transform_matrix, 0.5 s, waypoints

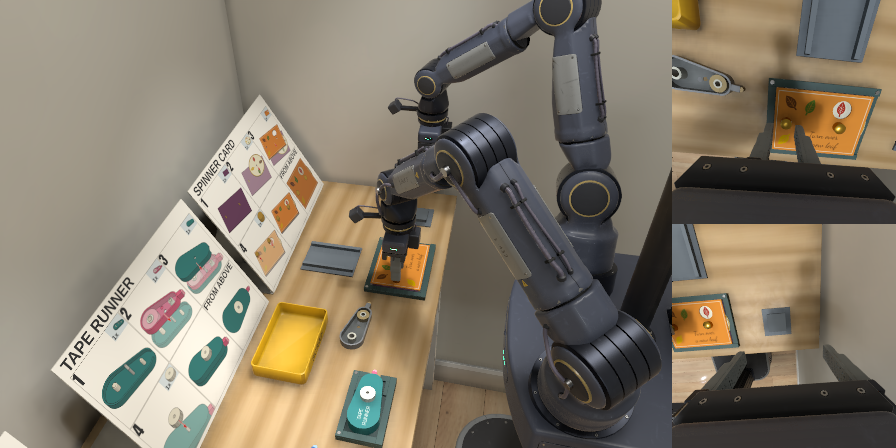R 382 -402 151, 0 -1 -100, 0 -100 1, 110. L 411 -134 54, 0 0 -100, 0 -100 0, 30. Base. Camera 257 795 955, 23 -74 -63, -97 -25 -5
right matrix: 1.000 0.002 -0.004 0.382 0.002 -1.000 -0.006 -0.402 -0.004 0.006 -1.000 0.151; gripper: 0.110
left matrix: 1.000 0.004 0.004 0.411 0.004 -1.000 0.004 -0.134 0.004 -0.004 -1.000 0.054; gripper: 0.030
base: 0.000 0.000 0.000

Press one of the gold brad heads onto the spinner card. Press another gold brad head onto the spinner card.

right matrix: 1.000 -0.001 0.009 0.383 -0.001 -1.000 -0.004 -0.402 0.009 0.004 -1.000 0.152
left matrix: 1.000 0.005 0.004 0.401 0.005 -1.000 0.004 -0.081 0.004 -0.004 -1.000 0.126; gripper: 0.073
